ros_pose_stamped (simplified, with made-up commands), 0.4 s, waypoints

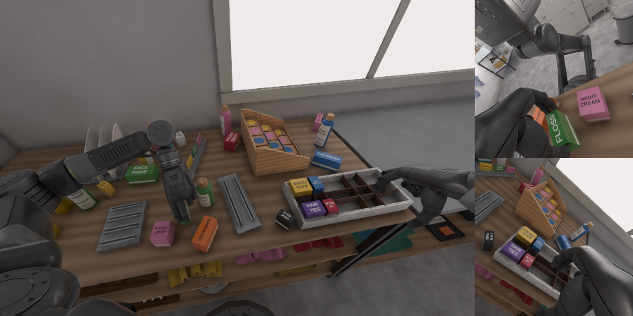R 413 -221 214, 0 1 -100, 86 50 0, 70, tips 15 4 125, 24 89 126, 6 89 125, -10 40 66, -22 39 60. L 310 292 91, 0 0 -100, 73 69 0, 57, tips 15 -11 124, 24 -83 126, 7 -83 125, -9 -40 60, -21 -39 54. Base. Head 20 40. Camera 103 29 560, 68 26 -69, 33 -94 -2
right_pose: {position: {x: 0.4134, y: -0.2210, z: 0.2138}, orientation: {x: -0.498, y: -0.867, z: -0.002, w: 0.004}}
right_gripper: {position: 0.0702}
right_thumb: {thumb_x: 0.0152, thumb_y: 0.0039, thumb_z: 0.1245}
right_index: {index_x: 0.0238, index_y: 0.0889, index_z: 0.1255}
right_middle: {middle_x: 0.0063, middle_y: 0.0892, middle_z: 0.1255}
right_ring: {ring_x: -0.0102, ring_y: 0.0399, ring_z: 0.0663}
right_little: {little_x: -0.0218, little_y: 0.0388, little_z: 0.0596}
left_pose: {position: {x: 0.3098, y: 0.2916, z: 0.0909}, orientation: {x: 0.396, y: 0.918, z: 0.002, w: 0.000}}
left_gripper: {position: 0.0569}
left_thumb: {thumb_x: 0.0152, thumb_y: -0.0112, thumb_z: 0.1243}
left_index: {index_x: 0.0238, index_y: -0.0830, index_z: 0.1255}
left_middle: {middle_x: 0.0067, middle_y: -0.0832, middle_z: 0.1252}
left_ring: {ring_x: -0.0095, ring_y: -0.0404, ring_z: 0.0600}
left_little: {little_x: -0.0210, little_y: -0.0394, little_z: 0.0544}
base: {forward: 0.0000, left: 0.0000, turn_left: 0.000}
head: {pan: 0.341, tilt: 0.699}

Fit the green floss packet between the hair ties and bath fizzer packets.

right_pose: {position: {x: 0.4132, y: -0.2210, z: 0.2138}, orientation: {x: -0.498, y: -0.867, z: -0.002, w: 0.003}}
right_thumb: {thumb_x: 0.0153, thumb_y: 0.0040, thumb_z: 0.1245}
right_index: {index_x: 0.0238, index_y: 0.0891, index_z: 0.1255}
right_middle: {middle_x: 0.0063, middle_y: 0.0894, middle_z: 0.1255}
right_ring: {ring_x: -0.0102, ring_y: 0.0403, ring_z: 0.0659}
right_little: {little_x: -0.0215, little_y: 0.0387, little_z: 0.0595}
left_pose: {position: {x: 0.3347, y: 0.2413, z: 0.1668}, orientation: {x: 0.265, y: 0.964, z: -0.001, w: -0.003}}
left_gripper: {position: 0.0421}
left_thumb: {thumb_x: 0.0152, thumb_y: -0.0214, thumb_z: 0.1234}
left_index: {index_x: 0.0234, index_y: -0.0770, index_z: 0.1254}
left_middle: {middle_x: 0.0065, middle_y: -0.0771, middle_z: 0.1244}
left_ring: {ring_x: -0.0095, ring_y: -0.0414, ring_z: 0.0570}
left_little: {little_x: -0.0210, little_y: -0.0404, little_z: 0.0524}
head: {pan: 0.340, tilt: 0.699}
